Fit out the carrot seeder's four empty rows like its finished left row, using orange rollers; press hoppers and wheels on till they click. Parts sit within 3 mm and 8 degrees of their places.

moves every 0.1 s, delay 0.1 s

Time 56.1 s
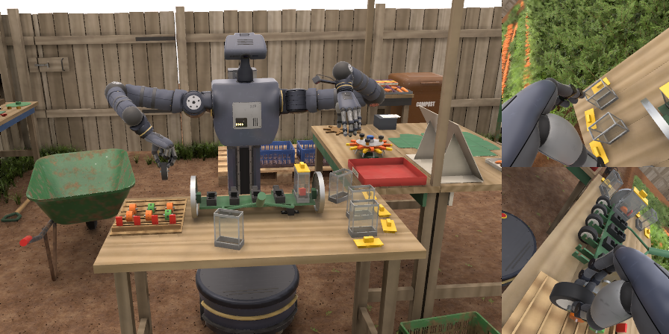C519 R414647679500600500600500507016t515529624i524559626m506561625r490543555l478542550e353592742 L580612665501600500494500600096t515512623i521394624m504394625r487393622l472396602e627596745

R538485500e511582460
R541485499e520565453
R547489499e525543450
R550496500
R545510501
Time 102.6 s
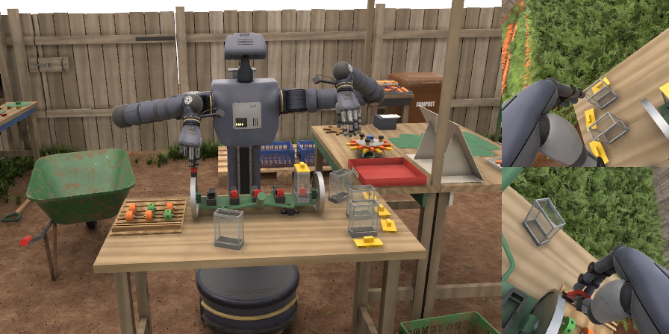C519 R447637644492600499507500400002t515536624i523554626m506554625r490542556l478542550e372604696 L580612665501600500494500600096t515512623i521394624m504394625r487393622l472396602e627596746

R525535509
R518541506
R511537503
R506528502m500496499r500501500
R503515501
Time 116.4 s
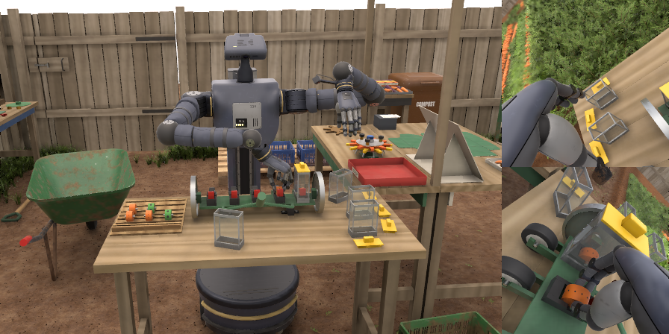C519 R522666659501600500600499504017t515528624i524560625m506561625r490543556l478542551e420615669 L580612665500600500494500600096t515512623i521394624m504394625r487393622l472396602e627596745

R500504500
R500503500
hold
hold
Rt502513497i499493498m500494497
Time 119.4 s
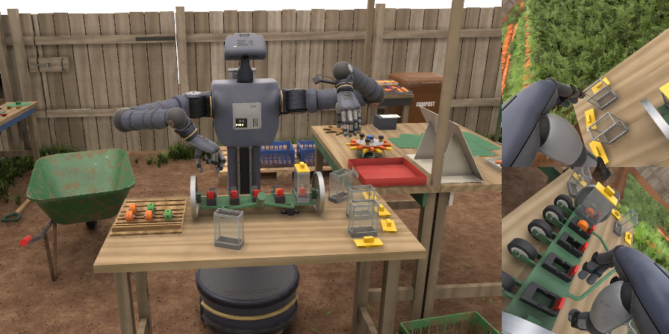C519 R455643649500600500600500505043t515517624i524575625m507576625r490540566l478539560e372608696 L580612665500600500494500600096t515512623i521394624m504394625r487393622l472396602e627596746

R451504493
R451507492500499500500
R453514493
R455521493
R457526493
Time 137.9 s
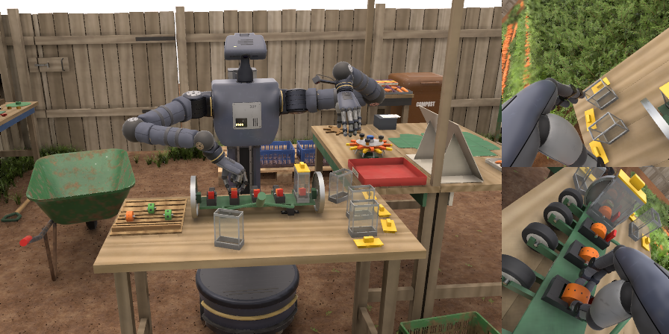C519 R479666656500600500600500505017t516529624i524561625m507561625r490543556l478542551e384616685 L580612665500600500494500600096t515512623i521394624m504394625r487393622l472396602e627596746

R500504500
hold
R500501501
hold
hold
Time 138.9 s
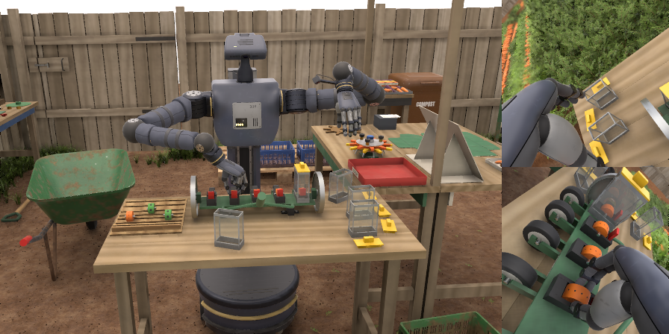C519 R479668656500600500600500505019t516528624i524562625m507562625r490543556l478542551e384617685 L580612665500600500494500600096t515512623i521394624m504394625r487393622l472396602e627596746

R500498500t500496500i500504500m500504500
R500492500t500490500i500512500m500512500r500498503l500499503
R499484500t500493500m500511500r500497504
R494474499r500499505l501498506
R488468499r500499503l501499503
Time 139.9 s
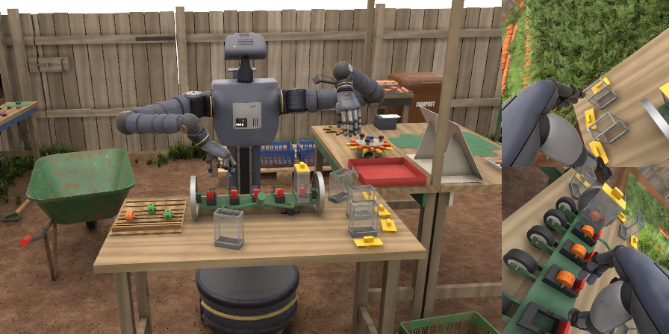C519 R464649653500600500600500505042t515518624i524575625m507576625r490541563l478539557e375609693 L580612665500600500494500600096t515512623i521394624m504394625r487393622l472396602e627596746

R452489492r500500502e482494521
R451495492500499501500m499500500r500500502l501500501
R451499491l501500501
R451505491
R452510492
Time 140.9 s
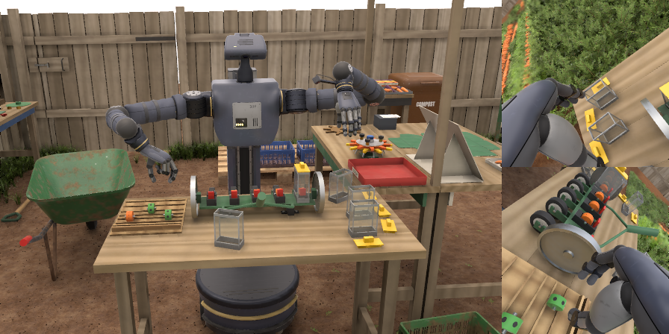C519 R412652645500600500600500506042t515518624i524575625m506576625r490541566l479539560e361609713 L580612665500600500494500600096t515512623i521394624m504394625r487393622l472396602e627596746

R455519492
R457521492
R461522493
R472520495
R483517497
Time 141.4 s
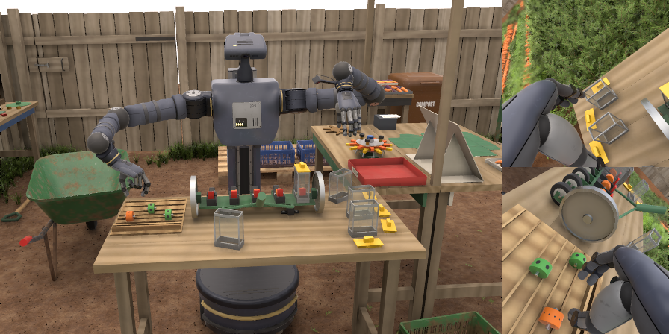C519 R388664641501600500600499506042t515518624i524575625m506576625r490541566l479539560e361611713 L580612665500600500494500600096t515512623i521394624m504394625r487393622l472396602e627595746

R492510499
hold
hold
hold
R500512499t500504500i499496500m500496500
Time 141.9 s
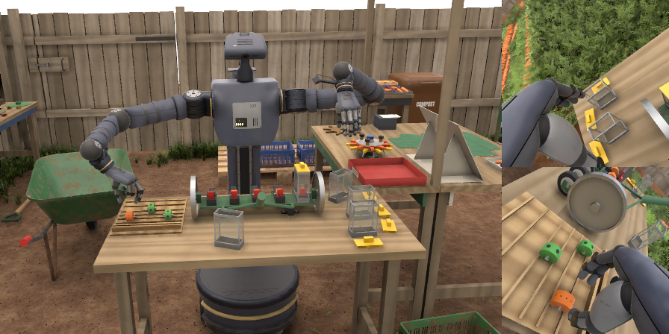C519 R383668640500600500600500507042t515518624i524575625m506576625r490541566l479539560e361613712 L580612665500600500494500600096t515512623i521394624m504394625r487393622l472396602e627595746

R500524499t500505500i499495500m500495500
R501527500i500495500m500495500
R501522500t499504500i500495500m500495500
R500515500t499504500i500495500m500495500
R500508500i500495500m500495500
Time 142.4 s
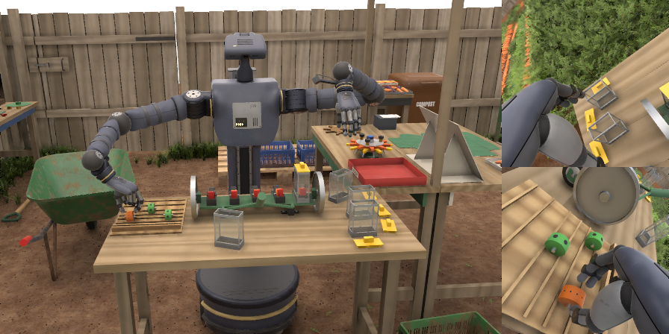C519 R384679640500600500600500507032t515523624i524569625m506570625r490541566l479539560e362616711 L579612665500600500494500600096t515512623i521394624m504394625r487393622l472396602e627595746

R500503500t500504500i500495500m500495500
Rt500504500i500495500m500495500
Rt500504500i500495500m500495500
Rt500502500i500495500m500495500
Rt500504499i500498499m500499499
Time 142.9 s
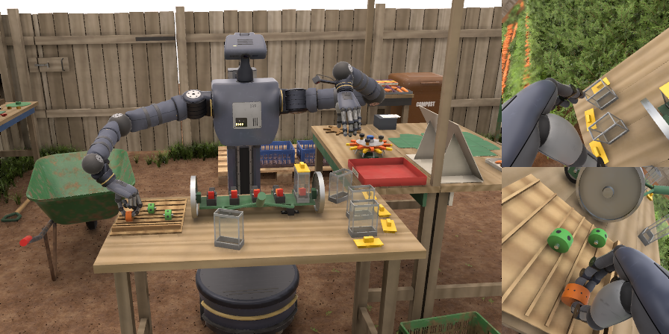C519 R383681640500600500600500507020t515527625i524562626m506562626r490541566l479539560e363617710 L580612665500600500494500600096t515512623i521394624m504394625r487393622l472396602e627595746

Rt501511497i499497498m500497498r500500498l500500498
Rt502518495i499494498m500494497r500500497
Rt502518495i499493498m500493497l501500497
Ri499491497m500491496r500500497
Rr500500497l501501497
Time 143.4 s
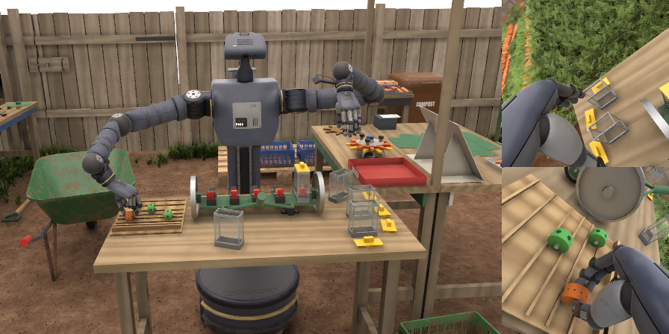C519 R383681640500600500600500507017t515530624i524562625m506562625r490541563l479539558e363617710 L579612665500600500494500600096t515512623i521394624m504394625r487393622l472396602e627595746

R500499500i498491497
R500492500r500500497l500500498
R501483501l500500498e497491503
R507473502e496489503
R515465503r500501497l500501498e495487507
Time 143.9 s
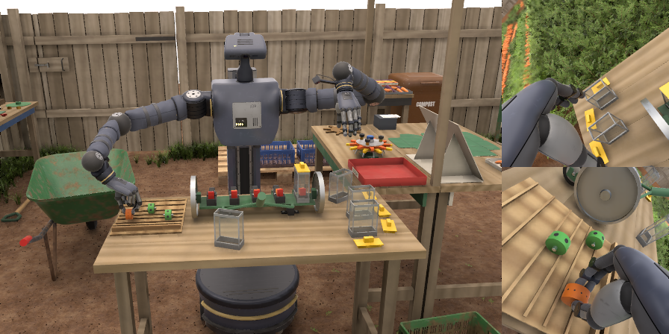C519 R384677640500600500600500507017t515529624i524561625m507562625r490540559l479540554e362615711 L579612665500600500494500600096t515512623i521394624m504394625r487393622l472396602e627596746

R526465505
R536469508
R542472509m499492497r500501499l500501499
R543472509
R544473509
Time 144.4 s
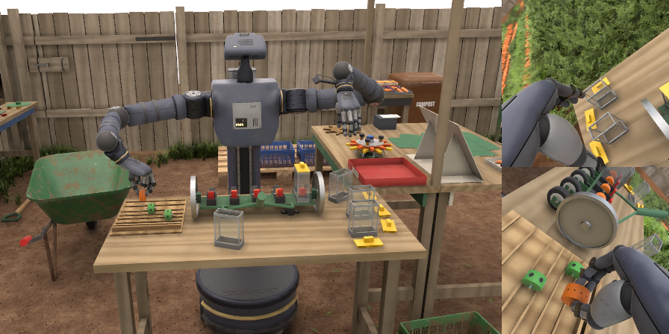C519 R399660643500600500600500507017t515529624i524561625m507562625r490541557l478541552e360610714 L580612665500600500494500600096t515512623i521394624m504394625r487393622l472396602e627596745

R544473509r499501499
R544473509
R544473508
R545475509e508492485
R545477509
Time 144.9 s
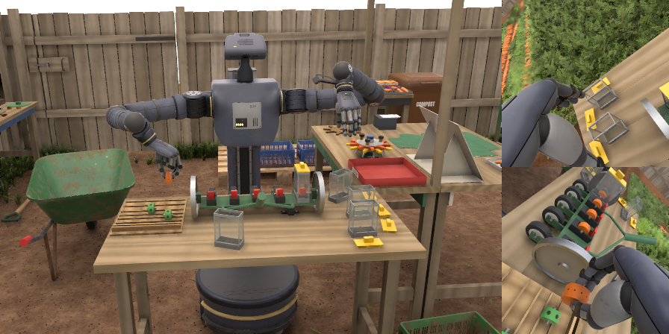C519 R426644648500600500600500507017t515529624i524561625m506561625r489543556l478542551e363607709 L580612665501600500494500600096t515512623i521394624m504394625r487393622l472396602e627596746

R546485510
R547495510
R543510508
R537523507
R528535506e507509491
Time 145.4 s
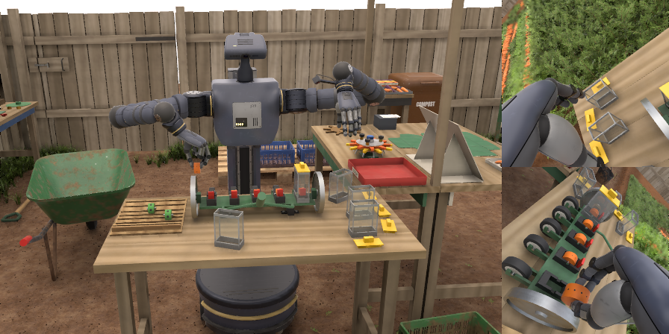C519 R448640652500600500600500507017t515529624i524561625m506561625r489543556l478542551e368607700 L580612665500600500494500600096t515512623i521394624m504394625r487393622l472396602e627595746

R519542505e506511494
R510538502e504512497
R505529501
R501516501
hold
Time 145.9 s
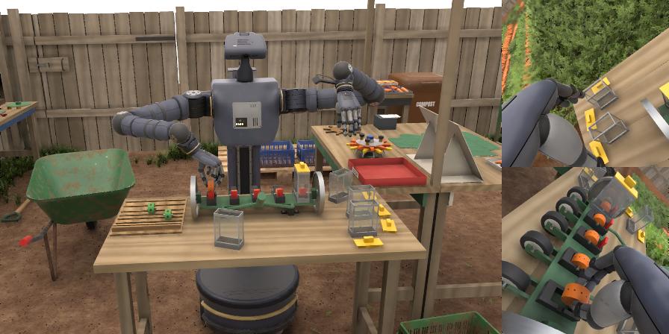C519 R458659654500600500600500507017t515529624i524561625m506561625r489543556l478542551e371612697 L580612665500600500494500600096t515512623i521394624m504394625r487393622l472396602e627595746

hold
hold
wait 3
R500501500
R500502500
R499503500
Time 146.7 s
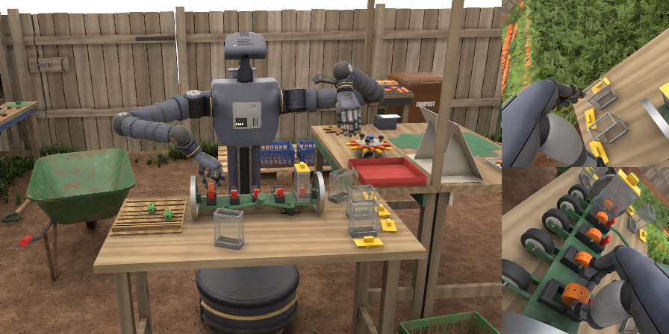C519 R458661654500600500600500507017t515529624i524561625m506561625r489543556l478542551e371613697 L580612665500600500494500600096t515512623i521394624m504394625r487393622l472396602e627595746

R499504500
R500505500
R500505500
R500504500
R500504500
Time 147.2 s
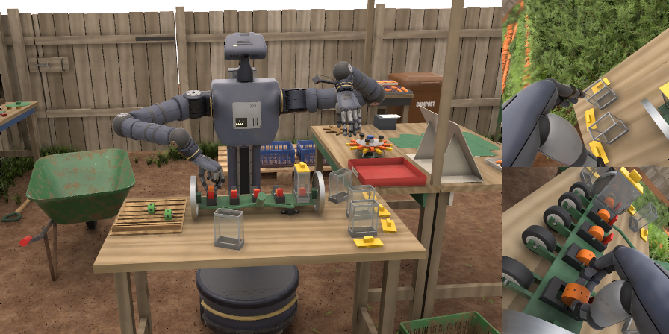C519 R458663654500600500600500507017t515529624i524561625m506561625r489543556l478542551e371614697 L580612665500600500494500600096t515512623i521394624m504394625r487393622l472396602e627595746

R500505501
R500505501
R500505500
R500505500
R500505500
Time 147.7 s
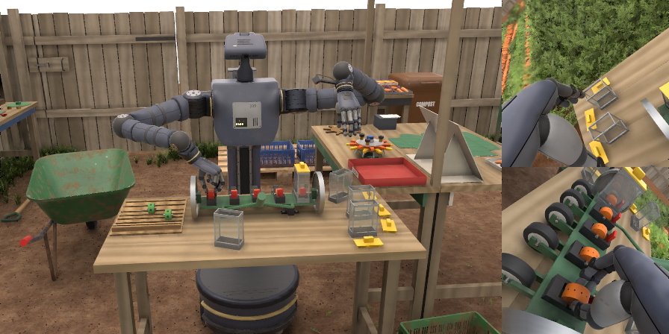C519 R458666654500600500600500507017t515529624i524561625m506561625r489543556l478542551e371615697 L580612665500600500494500600096t515512623i521394624m504394625r487393622l472396602e627595746

R500504500
R500504500
hold
hold
R500500500
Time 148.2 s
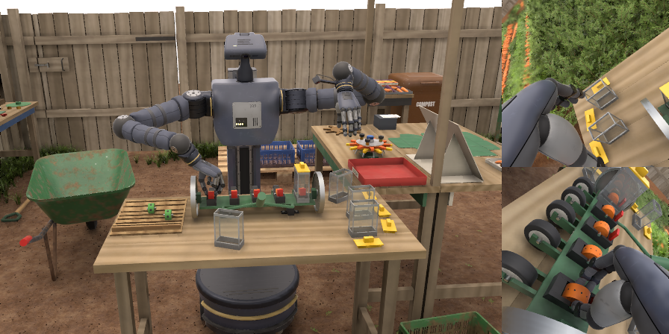C519 R458668654500600500600500507017t515529624i524561625m506561625r489543556l478542551e372616697 L580612665500600500494500600096t515512623i521394624m504394625r487393622l472396602e627595746

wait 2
Lr500502500
Li501500500m501500500r500520501l501508504
Li502500500r501551487l503537506
Li502500500m502500500r502562457l507561486
Lr502542447l506553460
Lr502515463l505526456
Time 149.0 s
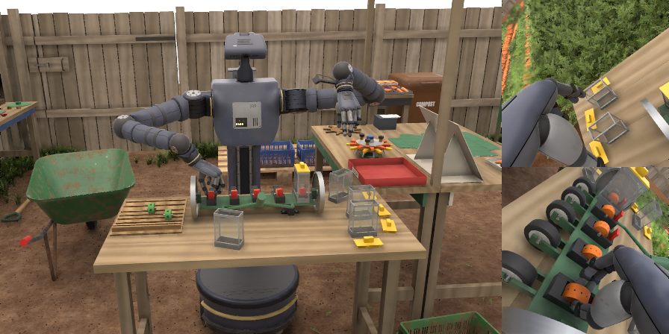C519 R458668654500600500600500507017t515529624i524561625m506561625r489543556l478542551e372616697 L580612665500600500494500600096t515512623i523394624m506394625r489459583l478457589e627595746

Lr501501487l501504474
Lr500500498
Rt501513496i499494498m500494497 L500501500t500496501i501507501m500504500r500499496l500499495
Rt500504499i500498499m500498499 L503505497t500488501i501515501m500512500
R500499500t500499500i500501500m500501500 L506512494500499500500i500514501m500512500l500500497
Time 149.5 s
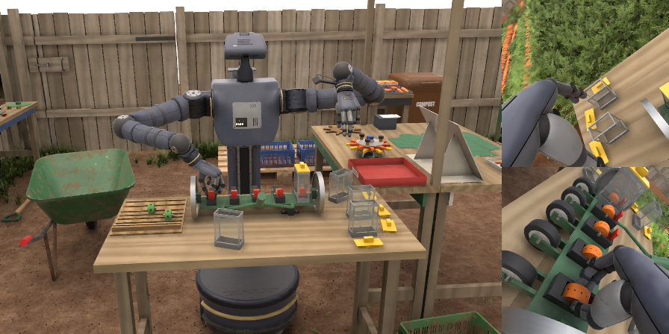C519 R458668654500600500600500507017t515529624i524561625m506562625r489543556l478542551e372616697 L580612665500600500494500600096t515510624i524399625m506396625r490460568l479461561e627595746

Rt500498500i500502500m500502500 L510523489500498500500t500487500i500511500m500512500
Rt500497500i500503500m500503500 L514532485500497500500t500495500i500504500m500505500
R502500500t500496500i500504500m500504500 L517536483500497500500t500494500i500503500m500505500
R503498500t500491500i500511500m500511500r500500503l501498502 L517538482500497500500t500494500m500502500
R502492501t500493500m500510500r500499504l501498503 L517539481500497500500t500481499i499508500m500508499r500500498l500500498
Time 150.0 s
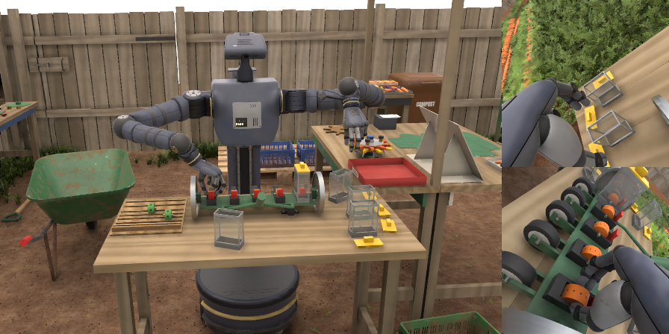C519 R458668654500600500600500507026t515525624i524566625m506566625r489543556l478542551e372616697 L587627657500600500489500599069t515495624i524413626m506410625r490460566l479461560e627599747

R501483501i500507500r500498507l501498506 L516538481499497500500t500494500i500502500m500503500r499500500l500500499
R499469500r500499504l500499505 L516538483499498500500t500504500i500498500m500501500r500500501l500500501
R495458500r500500504e498483500 L515537485500498500500r500500501l500500501
R486457501r500500502l500500502e493482506 L510531489500498500500
R475462502r500500502l501500502e488485513 L506523494
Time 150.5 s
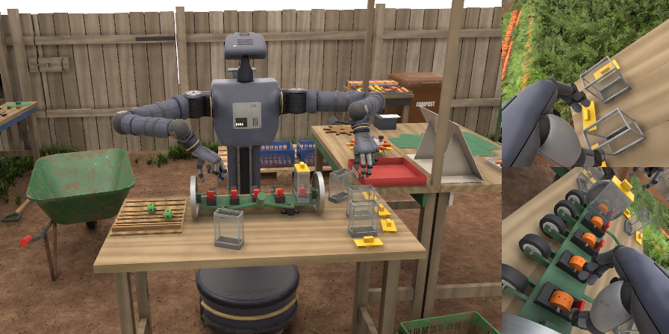C519 R457653654500600499600500507041t515518624i524575625m506575625r490541563l478539558e371611697 L595648648500600501485499599063t515492624i524413626m506414625r490460566l478461560e627604745

R462472503r500500502 L502512498e501501500
R453482503 Le501497500
R448488503r500499501
R447491503
R447491503
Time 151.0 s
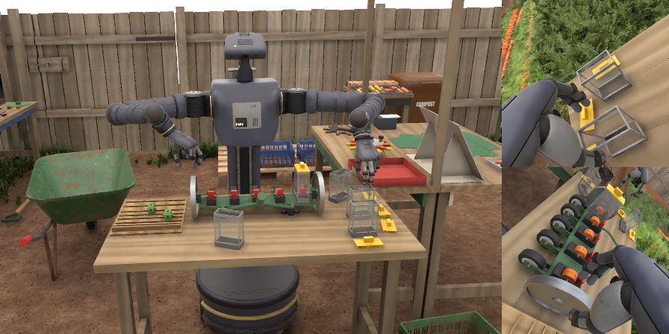C519 R434640656500600499600500506042t515518624i524575625m506575625r490541566l479539560e362605710 L596653647500600500485500599065t515493624i524413626m506414625r490460566l478461560e627605744

R447491503
R448490503
R450490503
R458493502
R470495501
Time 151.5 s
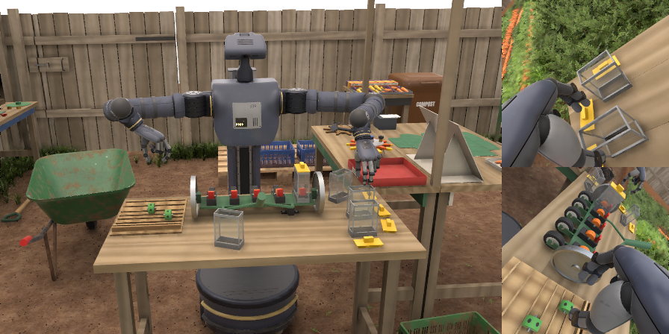C519 R406635658501600499600499506042t515518624i524575625m506575625r490540566l479539560e356605724 L596653647500600500484500599065t515493624i524413626m506414625r490460566l478461560e627605744

R485497500
R495499500
hold
hold
L500512499t500495500i500503500m500504500
L499524499t500494500i500504500m500505500
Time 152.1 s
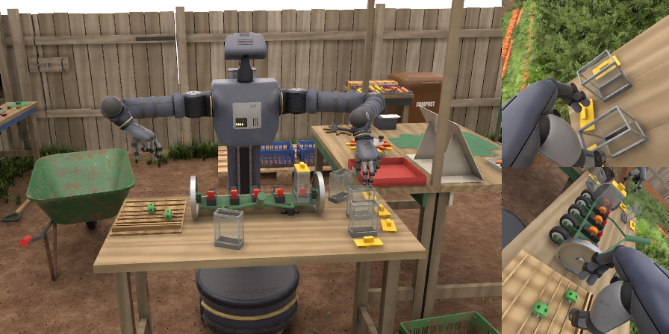C519 R400634658500600500600500507042t515518624i524575625m506575625r490540566l479539560e355604726 L596653647500600500484500599065t515493624i524413626m506414625r490460566l478461560e627605744

L499527500500499500500t500494500m500505500
L500523500t500495500i500504500m500505500
L500515500t500496500i500504500m500505500
L500508501t500496500i500504500m500505500
Lt500497500i500505500m500505500
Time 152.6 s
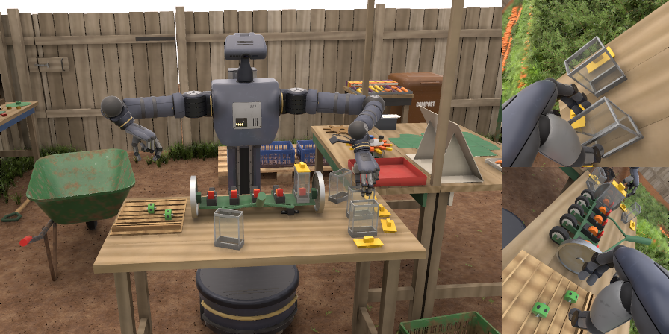C519 R400634658500600500600500507042t515518624i524575625m506575625r490540566l479539560e355604726 L596665646500600500484500599050t515485624i524419626m506421625r490460566l478461560e627608743

L500501500t500496500i500505500m500505500
Li500506500m500505500
L500500500t500501500i500506500m500499500
Li500506500m500499500
Lt500494499i500503499m500503499
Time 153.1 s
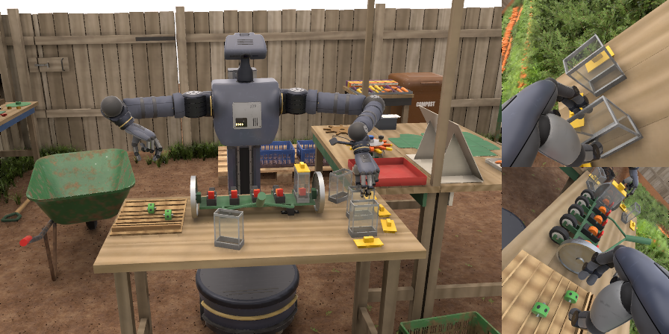C519 R400634658500600500600500507042t515518624i524575625m506575625r490540566l479539560e355604726 L596665646500600500484500599042t515483624i524426626m506426625r490460566l478461560e627608743

Lt501482497i499506498m500509498r500500498l501500498
Lt502473494i499510497m500512496r500500497
Lt502473493i499512497m500512496r500500497l501499497
Li499513497m500513496r500500497
L500498500r500500497l501500498
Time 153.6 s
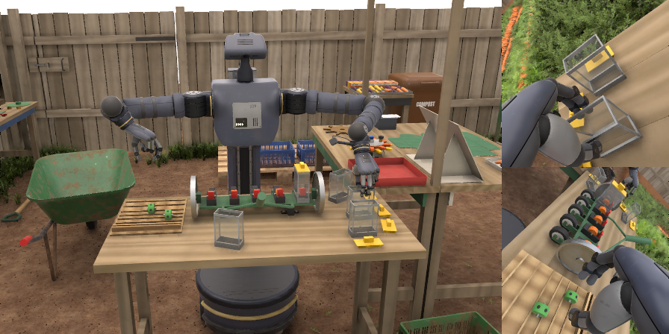C519 R400634658500600500600500507042t515518624i524575625m506575625r490540566l479539560e355604726 L596665646500600500484500599039t515481624i524427625m506427625r490460563l479460557e627608743

L500492500r500500497l500500498
L500483500499501500500r500500497l500500498
L497470501500503500500
L492461502500506500500r500499497l500499498
L486459502500511500500
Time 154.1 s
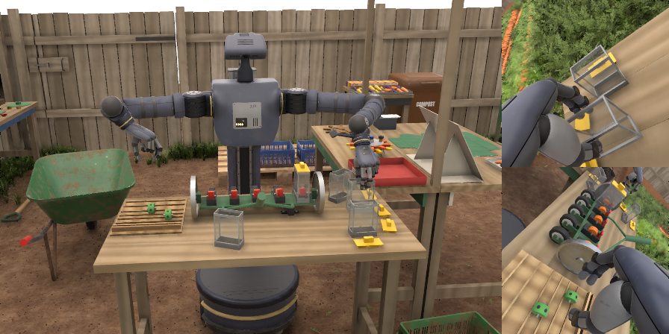C519 R400634658500600500600500507042t515518624i524575625m506575625r490540566l479539560e355604726 L595656647500600500487500599039t515481624i524427625m507427625r490460559l479460554e627606744

Re500501500 L482461502500515500500e499489498
L479462503500518500500r500499499l500499498
L478463503500518500500
L478464503501518500500
L478463503501518501500r499499499
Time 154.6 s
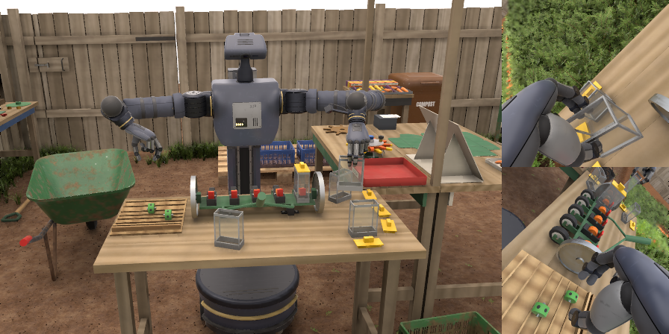C519 R400634658500600500600500507042t515518624i524575625m506575625r490540566l479539560e355605726 L584635648501600500517500599039t515480624i524427625m507427625r490458557l478458551e627601742

L476465504500519501500
L473469504500519500500
L470473504500518500500
L467475505500518500500e493490482
L465478505500518500500e492488482
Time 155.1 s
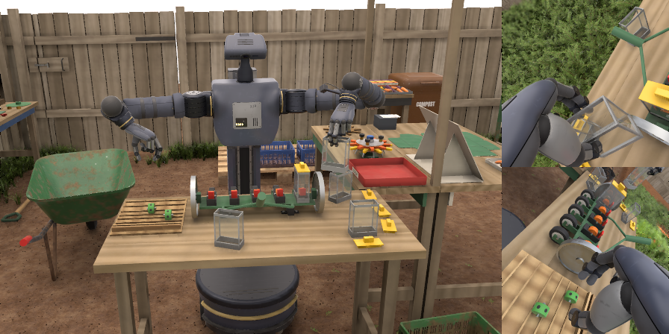C519 R400634658500600500600500507042t515518624i524575625m506575625r490540566l479539560e355605726 L568616651500600500553500585039t515480624i524427625m507427625r490458556l478458551e623596732

L464481505500518500500
L462486506501518501500
L460491506501518501500
L459497506500518500500
L459499506500518500500
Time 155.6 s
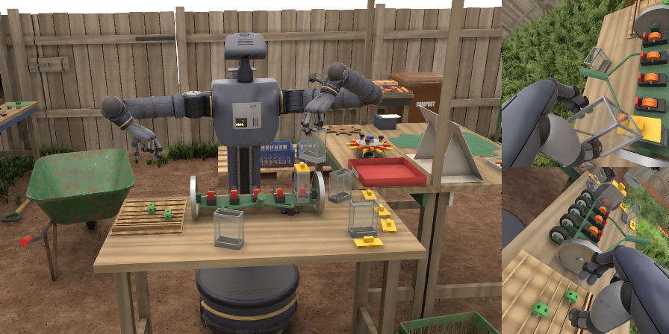C519 R400634658500600500600500507042t515518624i524575625m506575625r490540566l479539560e355605726 L549610654500600500577500564039t515480624i524427625m507427625r490458556l478458551e618592723

L459503506500518501500e486497478
L461507506500518501500
L467515506500518500500
L473524504500518500500t503474493r500499500
L479533503500518500500
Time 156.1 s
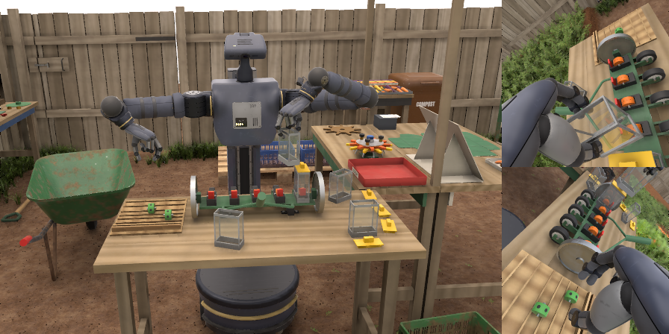C519 R400634658500600500600500507042t515518624i524575625m506575625r490540566l479539560e355604726 L528615657501600500594499534039t515480624i524427625m507427625r490458556l478458551e610592711

L485540502500518501500
L490544502500515501500e496522493
L493544501500511500500e498520496
L496538501500506500500e499516498
L498529501500503500500e502512502
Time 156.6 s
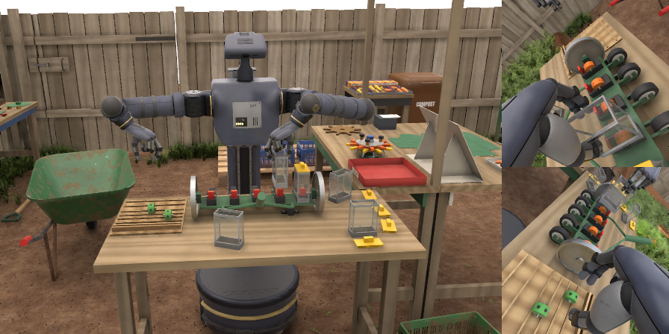C519 R400634658500600500600500507042t515518624i524575625m506575625r490540566l479539560e355604726 L521637658500600500600500507039t516481624i524427625m507427625r490457556l478458551e607603705

L500515501
hold
hold
L500499500
hold
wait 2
